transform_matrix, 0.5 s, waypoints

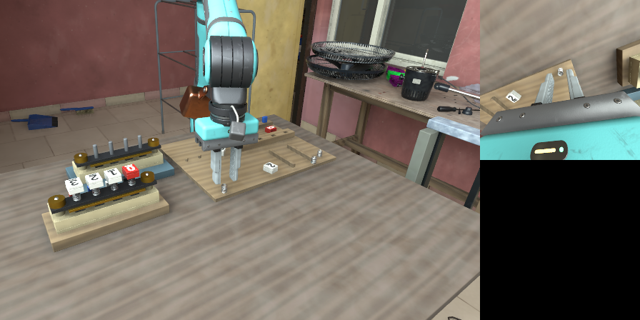R 623 -519 49, -1 0 -100, -41 -91 1, 26. Camera 1017 -971 402, -55 69 -47, 77 64 5
matrix: 0.910 -0.414 -0.007 0.623 -0.414 -0.910 -0.002 -0.519 -0.006 0.005 -1.000 0.049; gripper: 0.026

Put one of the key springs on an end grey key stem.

matrix: 0.911 -0.413 -0.004 0.621 -0.413 -0.911 -0.004 -0.520 -0.002 0.006 -1.000 0.035; gripper: 0.023
